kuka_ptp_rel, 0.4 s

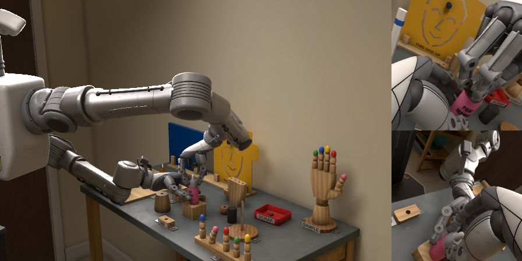R joints 39 100 -70 97 -39 65 69, 418 -460 946, -1 0 -100, -11 99 0, 17, tips 16 32 134, 26 64 135, 6 66 135, -11 47 60. L joints 53 -13 -91 71 -22 -44 160, 423 -454 892, -8 -90 -43, -100 8 0, 24, tips 15 -29 134, 27 -69 135, 8 -69 135, -11 -47 60. Torso joints 738. Base. Camera -908 -1233 1521, 84 48 -25, 49 -87 -2

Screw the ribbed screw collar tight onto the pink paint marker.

R: PTP_REL {A1 -8.55, A2 11.08, A3 -2.83, A4 16.67, A5 14.95, A6 -38.03, A7 20.53}
R: GRIP(1.6)
L: PTP_REL {A1 0.01, A2 0.00, A3 0.03, A4 -0.10, A5 0.02, A6 0.10, A7 0.02}
L: GRIP(8.9)
L: SET_thumb({thumb_x 1.1, thumb_y -0.3, thumb_z 0.0})
L: SET_middle({middle_x -0.5, middle_y 0.9, middle_z 0.0})
